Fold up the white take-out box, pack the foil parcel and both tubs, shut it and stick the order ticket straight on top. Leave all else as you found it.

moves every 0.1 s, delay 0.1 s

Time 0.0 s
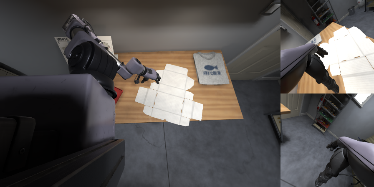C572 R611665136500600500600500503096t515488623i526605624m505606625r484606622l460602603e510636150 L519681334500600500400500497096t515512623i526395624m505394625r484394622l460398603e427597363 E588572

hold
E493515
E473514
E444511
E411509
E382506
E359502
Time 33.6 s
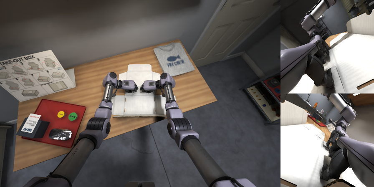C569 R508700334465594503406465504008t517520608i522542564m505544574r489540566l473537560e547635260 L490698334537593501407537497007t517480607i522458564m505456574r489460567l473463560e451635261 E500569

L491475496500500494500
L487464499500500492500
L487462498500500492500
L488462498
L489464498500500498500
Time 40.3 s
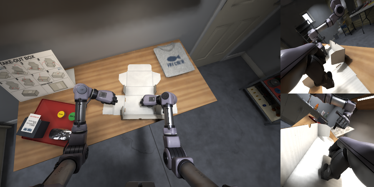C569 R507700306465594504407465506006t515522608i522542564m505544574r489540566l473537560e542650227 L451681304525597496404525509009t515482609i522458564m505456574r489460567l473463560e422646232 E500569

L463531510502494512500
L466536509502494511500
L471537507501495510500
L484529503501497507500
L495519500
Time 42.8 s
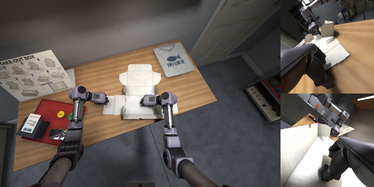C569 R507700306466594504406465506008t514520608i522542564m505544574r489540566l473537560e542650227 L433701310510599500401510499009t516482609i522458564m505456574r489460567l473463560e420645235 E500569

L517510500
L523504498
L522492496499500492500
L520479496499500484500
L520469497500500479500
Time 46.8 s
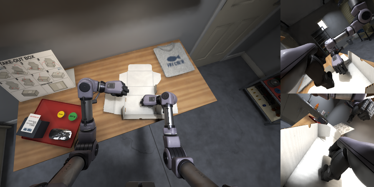C569 R507700306466594504406465506008t514520608i522542564m505544574r489540566l473537560e542650227 L479655311550587501413550499009t516482609i522458564m505456574r489460567l473463560e435648236 E500569

R503484496 L518543495499498504500
R514471487499498507500 L525553492499497504500
R524467477500498508500 L524552495500497505500
R530472466500497509500 L522552495500497506500
R533476461500496509500 L522551494500497505500
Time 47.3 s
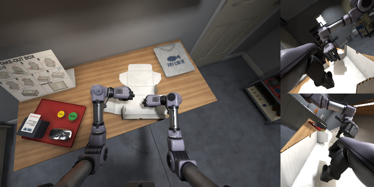C569 R514688299458591502409458504009t515519608i522542564m505544574r489540566l473537560e552652219 L488677309544590502410544495009t516482609i522458564m505456574r489460567l473463560e452650230 E500569

R535478459500496509500 L518547495501498504500
R535478459499496509500 L512542497501499503500
R535477459499495508500 L506535497
R533481462499496508500 L502527496500499501500
R522500474500497506500 L500521493
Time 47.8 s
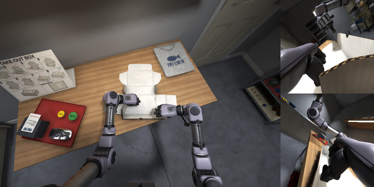C569 R529677280447585499415447499009t515519608i522542564m505544574r489540566l473537560e578650204 L495698307540592503409540493009t516482609i522458564m505456574r489460567l473463560e457650228 E500569

R509521489 L500524489
R500533498 L500524489
R501532502
R507520514
R508507528499498499500
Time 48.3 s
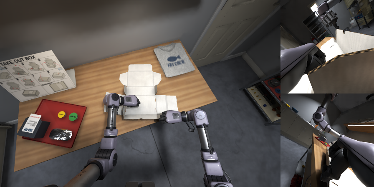C569 R535686275442582498418442496009t515519608i522542564m505544574r489540566l473537560e584648200 L494700306534594505406534492003t514476607i522458564m505456574r489460567l473463560e459650226 E500569

R502500536500495499500
R490500535500492499500
R478500528500490500500
R469499520500489500500
R463499508500489499500 L503521491
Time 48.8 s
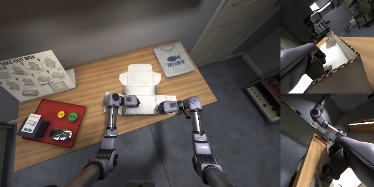C569 R531688292443581491420442487010t516518609i522542564m505544574r489540566l473537560e570650226 L494700306533594505406533492004t514476607i522458564m505456574r489460567l473463560e460650226 E500569

R461500497500490499500
R463500484500490499500
R468501475500491500500
R478501470499494500500
R487500471499497500500
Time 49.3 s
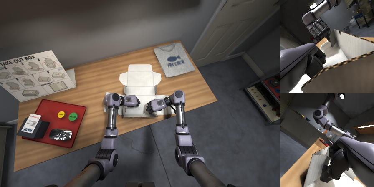C569 R514688289445582482422443473010t515518609i522542564m505544574r489540566l473537560e555651228 L494700306533594505406533492003t514476607i522458564m505456574r489460567l473463560e460650226 E500569

R495500480
R500499493
R505490509
R510480520500501500500
R515470522500503500500
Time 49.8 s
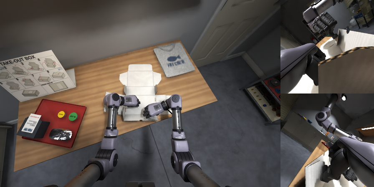C569 R511686283446582480423442472010t515518609i522542564m505544574r489540566l473537560e552651224 L494700306533594505406533492003t514476607i522458564m505456574r489460567l473463560e460650226 E500569

R516467518500505500500
R511478509
R505492503
R501500498
hold
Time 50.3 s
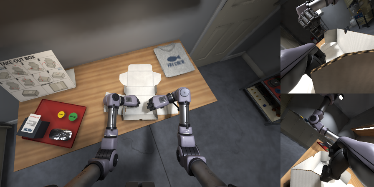C569 R516674292445582483422443475010t515518609i522542564m505544574r489540566l473537560e558650229 L494700306533594505406533492004t514476607i522458564m505456574r489460567l473463560e460650226 E500569

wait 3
R501501497
hold
hold
R500501497
hold
R510502501500502497500
R528503507501505491500
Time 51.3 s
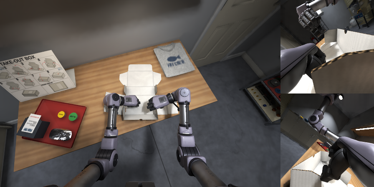C569 R516674292445582483422443475010t515518609i522542564m505544574r489540566l473537560e559650229 L494700306533594505406533492003t514476607i522458564m505456574r489460567l473463560e460650226 E500569

R542506512502507487500
R545510514502507486500
R543514514502507487500
R542516514502507487500
R542519514502507486500
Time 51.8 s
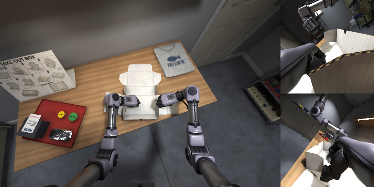C569 R535679298461592490410460483010t515519609i522542564m505544574r489540566l473537560e570649230 L494700306533594505406533492003t514476607i522458564m505456574r489460567l473463560e460650226 E500569

R540520513502507487500
R540522512502507487500
R540524512502506487500
R538526512502506487500
R537529512502506488500
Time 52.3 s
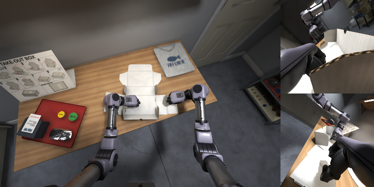C569 R559691307484599497401484494010t515519609i522542564m505544574r489540566l473537560e579645234 L494700306533594505406533492003t514476607i522458564m505456574r489460567l473463560e460650226 E500569

R528527508502504490500
R513521503
R501516498
R498514498
R493511497
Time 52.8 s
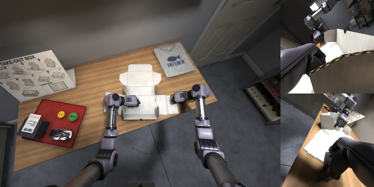C569 R568702311495600500400495499010t515519609i522542564m505544574r489540566l473537560e579645237 L494700306533594505406533492004t514476607i522458564m505456574r489460567l473463560e460650226 E500569

R483505498
R477497496500501504500
R480484496500500512500
R480473496499500519500
R479467497499500521500
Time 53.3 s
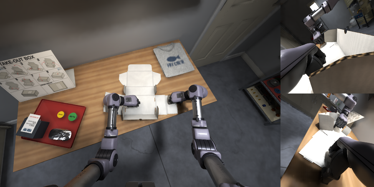C569 R563699311487599500401487499017t515511612i522542564m505544574r489540566l473537560e579645236 L494700306533594505406533492006t514479607i522458564m505456574r489460567l473463560e459650226 E500569

R481471496499500520500
R486480496500499517500
R499497496500499507500
R517515496499500495500
R525529497499500486500
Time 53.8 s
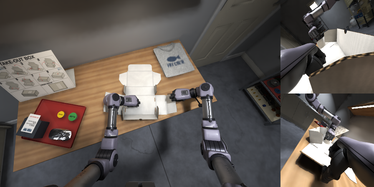C569 R561688311468595501405468499011t515517609i522542564m505544574r489540566l473537560e586643236 L494700306533594505406533492004t514477607i522458564m505456574r489460567l473463560e460650226 E500569

R520535497500500481500
R510529497500500484500
R503516497
R502504498500500497500
hold
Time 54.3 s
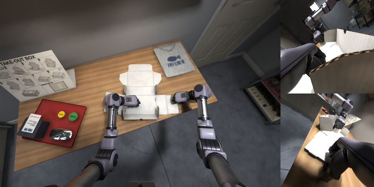C569 R568701311489599500401489500010t515518609i522542564m505544574r489540566l473537560e582644237 L494700306533594505406533492003t514476607i522458564m505456574r489460567l473463560e460650226 E500569

hold
R499507498500500497500
R496513499500500495500
R487511498500500496500
R480503497500500499500
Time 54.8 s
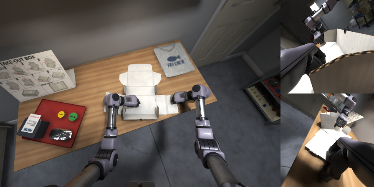C569 R568703311493600500400493500010t516518608i522542564m505544574r489540566l473537560e579645237 L494700306533594505406533492004t514476607i522458564m505456574r489460567l473463560e460650226 E500569

R478490496499500508500
R483476496499500516500
R490467498500500519500
R491466497500500520500
R489466497499500520500
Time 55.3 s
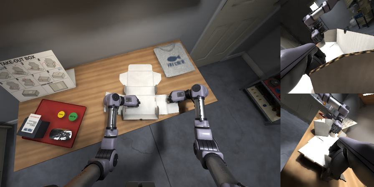C569 R558695311478598500402478500010t515518609i522542564m505544574r489540566l473537560e580645236 L494700306533594505406533492004t514476607i522458564m505456574r489460567l473463560e460650226 E500569

R487465497499500520500
R480463498499500516500
R472464497500500510500
R464467497500499505500
R458472497
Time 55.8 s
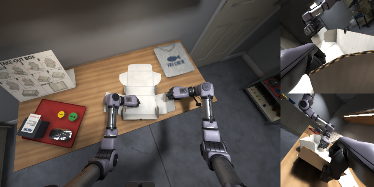C569 R548676311452588500412452500010t515518609i522542564m505544574r489540566l473537560e585644234 L494700306533594505406533492004t514476607i522458564m505456574r489460567l473463560e460650226 E500569

R452479498
R453484497
R464473497
R480463498
R494472498
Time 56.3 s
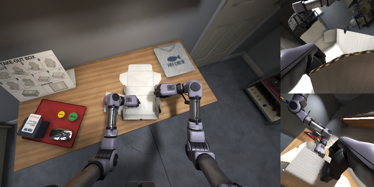C569 R525660311450587500413450499010t515518609i522542564m505544574r489540566l473537560e567647236 L494700306533594505406533492003t514476607i522458564m505456574r489460567l473463560e460650226 E500569

R499490498
hold
hold
hold
Rt500498503i499495512m500500504
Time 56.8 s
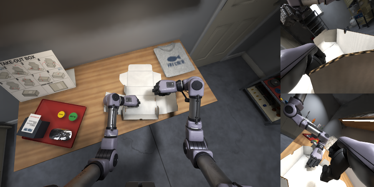C569 R524655311450587500413450499010t515518609i522542564m505544574r489540566l473537560e567647237 L494700306533594505406533492003t514476607i522458564m505456574r489460567l473463560e460650226 E500569

Rt500491511i499500540m500504522
Rt500479515i501530559m500526543
Rt500475511i504562548m500552545
Rt500479504i505559522m500553528
Ri504538501m500538509
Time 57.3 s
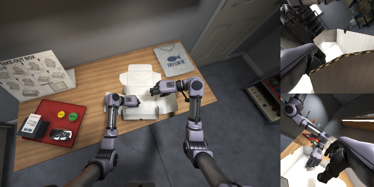C569 R524655311450587500413450499082t515493624i524590628m505588625r489540566l473537560e567647237 L494700306533594505406533492003t514476607i522458564m505456574r489460567l473463560e460650226 E500569

Rt500495499i502515497m500518500
hold
hold
hold
R503506504498500498500t500506502i500498501m500498500
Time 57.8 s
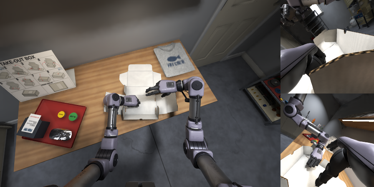C569 R524655311450587500413450499096t515488623i526605625m505606625r489540566l473537560e567647237 L494700306533594505406533492003t514476607i522458564m505456574r489460567l473463560e460650226 E500569

R504510511497500496500t500510501i499495501m500494500
R505512515497500495500t500511501i499492501m500491500
R506512515497500494500t500510500i499490500m500490500
R506512514497499494500t500509500i499490500m500489500
R505512514497499494500t500510500i499490500m500489500
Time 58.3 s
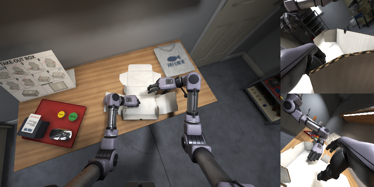C569 R526660318457590495410457501079t515501624i525594626m505595625r489540566l473537560e565645243 L494700306533594505406533492004t514476607i522458564m505456574r489460567l473463560e460650226 E500569

R505512514497499494500t500511500i499490500m500489500
R506512514497500494500t500512500i499489500m500489500
R506512515497500494500t500511500i499490500m500489500
R505512514497500494500t500509500i499490500m500489500
R505512514497499494500t500506499i500496499m500496499r500500499l500500499
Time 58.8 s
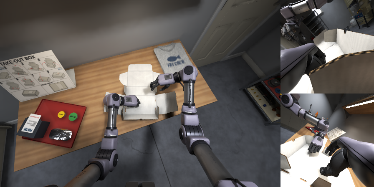C569 R529666326466593489406466502046t515517625i523578626m505578625r489540566l473537560e562640253 L494700306533594505406533492004t514476607i522458564m505456574r489460567l473463560e460650226 E500569

R506512514497499494500t500498500i500499500m500499500r500501500l500501500
R506512514497500494500t500499500i500498500m500498500r500500501
R505512515497500494500t500504500i500497500m500497500r500500501
R505513515497500494500t501519496i499491498m500491498r500500497l500500498
R505512515498499495500t500501500i500499500m500499500r500500499l500499500
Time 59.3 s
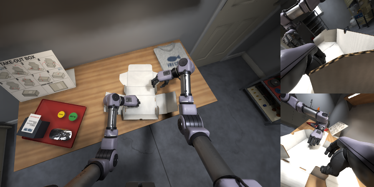C569 R532673335476596483403476503032t515525624i523572625m505571625r489540566l473538559e558630266 L494700306533594505406533492004t514476607i522458564m505456574r489460567l473463560e460650226 E500569

R506512514498499494500
R506511513498500494500m500504501r500500502
R504508507498500496500r500500501
Rt500499500
hold
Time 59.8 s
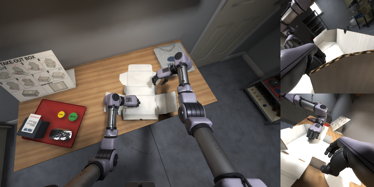C569 R534677341483596479402483503037t515521624i523572625m505572625r489540566l473537559e557620275 L494700306533594505406533492004t514476607i522458564m505456574r489460567l473463560e460650225 E500569

hold
R499510497t500502500i500498500m500499500
R498518495t500505500i500495500m500495500
R497522494
R497521494t500504500i499495500m500495500
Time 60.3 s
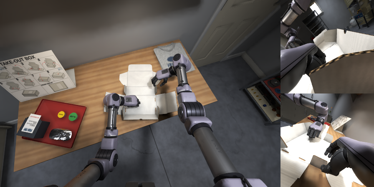C569 R533683340483596479401483503029t515525624i522569625m505569625r489540566l473537559e556620276 L494700306533594505406533492004t514476607i522458564m505456574r489460567l473463560e460650226 E500569

R496519494t500504500i499495500m500495500
R497516494t500504500i499495500m500495500
R498511496t500504500i499494500m500495500
Rt500504500i499494500m500495500
Rt500504500i499494500m500495500
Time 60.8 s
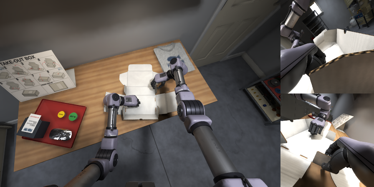C569 R531689339483596479402483503017t515530624i522562626m505562625r489540566l473537559e555618277 L494700306533594505406533492004t514476607i522458564m505456574r489460567l473463560e460650226 E500569

Rt500504500i499494500m500495500
Rt500504500i499494500m500495500
Rt500504500i499494500m500495500
Rt500504500m500495500
Rt500504500i500497499m500495500
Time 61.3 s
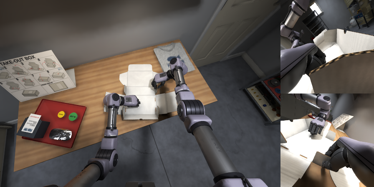C569 R532689339483596479401483503002t515536624i521553626m505554625r489540566l473537559e555618277 L494700306533594505406533492004t514476607i522458564m505456574r489460567l473463560e460650226 E500569

Rt500501500i500497499m500499500
R501501496500500500500t501510496i499493497m500496497r500500499l500500499
R500498491503500500500t502521491i499488495m500492494r500500497l500500498
R498495484505500500500t503528487i499484493m500488493l500500497
R497492480506500500500m500489494r500500497
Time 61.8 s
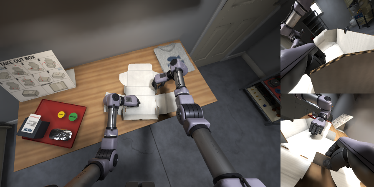C569 R531688337483597482401483502000t515538624i521551625m505552624r489540564l473537558e555622274 L494700306533594505406533492004t514476607i522458564m505456574r489460567l473463560e460650225 E500569

R498493479508500500500t504526488r500500497l500500498
R499496477513500501500t505526488l500500498
R500497476517500501500r500500497l500500498
R500499476518500501500
R499501477519499501500m500491495r500501497l500501498
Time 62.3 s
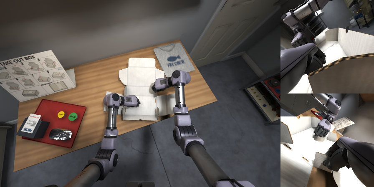C569 R531685328483598509401483498000t514538624i521551626m505551624r489540560l473537555e554643248 L494700306533594505406534492003t515476607i522458564m505456574r489460567l473463560e460650226 E500569

R499505476519499501500
R500508476519500500500
R500512475519500500500t506526488i499484493r500501498l500501498
R500518474517499501500
R500524473514499501500
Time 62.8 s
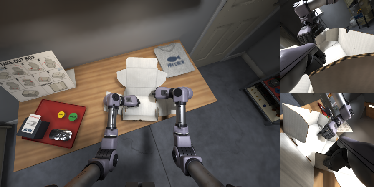C569 R531686321483590541401485493000t513539623i521551626m505551624r488542557l473539552e553650229 L494700306533594505406534492003t516476607i522458564m505456574r489460567l473463560e460650225 E500569

R501525477509500500500t505525489m500489494r500501499l500501499
R500520485504500500500 L502522491499502493500
hold
L503521492
R500508499
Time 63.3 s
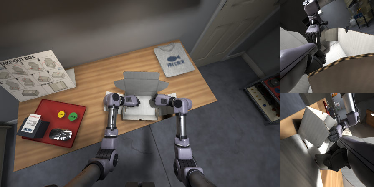C569 R531691314482584552402485490000t513540623i521552626m505552624r488543555l472540551e554653215 L494700306533594505406533492003t515476607i522458564m505456574r489460567l473463560e460650226 E500569

hold
R501508497498501500500
R501508493498503500500
R501508492499503500500
R501507493499502500500
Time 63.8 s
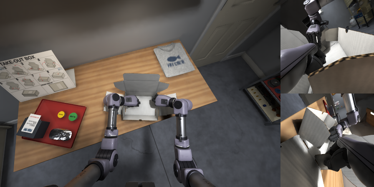C569 R531691313484584552401485493000t513540623i521552626m505552624r488543555l472540551e553653212 L494700306533594505406533492003t515476607i522458564m505456574r489460567l473463560e460650225 E500569

hold
hold
hold
R501506496 L501508494
R501507495 L499494497
L497475496499503493500
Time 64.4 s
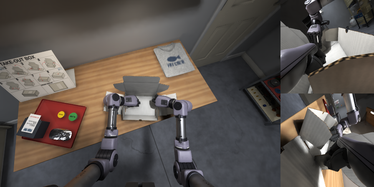C569 R531692313484584553401485494000t512540623i521552626m505552624r488543555l472540551e553653212 L494700306533594505406533492003t514476607i522458564m505456574r489460567l473463560e460650225 E500569

L492459493500503494500
L487455484499506496500
L481458475499509497500
L476465468499511498500
L475474465499512498500
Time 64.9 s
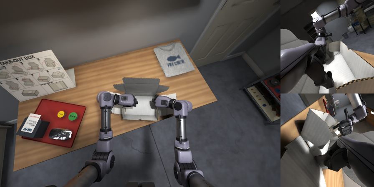C569 R531692312484584552401485494000t512540623i521551626m505552624r488543555l472540551e553653212 L489681300539592501408539500009t515481609i522458564m505456574r489460567l473463560e454651223 E500569

L481496476499509499500
R499505498500500499500 L490515493499505499500
R500506498505501499500 L497519509
R500507497511501498500 L499516518
R500509495514501498500 L501517520
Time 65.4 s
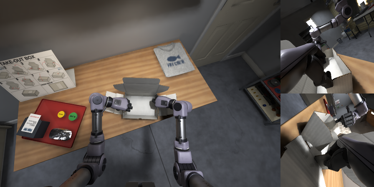C569 R531692312485581557401486494000t513540623i521551626m505552624r488543555l472540551e553653208 L481679294540592496409540512007t513480608i522458564m505456574r489460567l473463560e445652224 E500569

R500509496515501498500t507525488i499484493l500501500 L502516519
R500508497515501498500 L501511511
R500509496515501498500 L500506503
R500509496515502498500
R500509496514502498500
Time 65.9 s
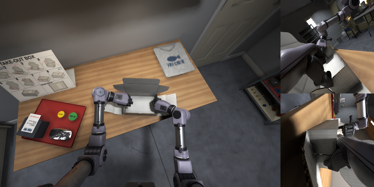C569 R531692312488565575401490493000t513540623i521552626m505552625r488543555l472541551e552653200 L482683302540592495409540512007t514480608i522458564m505456574r489460567l473463560e446650230 E500569

R500508497509501498500
L500502497
Rt505524489 L500494494
R500509497 L500484492
L499473494
